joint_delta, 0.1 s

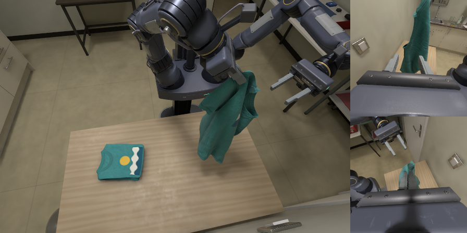R joints -18 30 11 35 11 94 -48, 523 -37 648, 19 68 -71, 96 -27 0, 2. L joints 25 19 29 76 41 72 -85, 526 135 550, 24 -91 -34, -97 -26 -1, 54. Torso joints 578. Base. Camera 803 -265 969, -51 11 -85, 19 98 1

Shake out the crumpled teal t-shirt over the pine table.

R500500500500500499500498 L525509495497504529472506
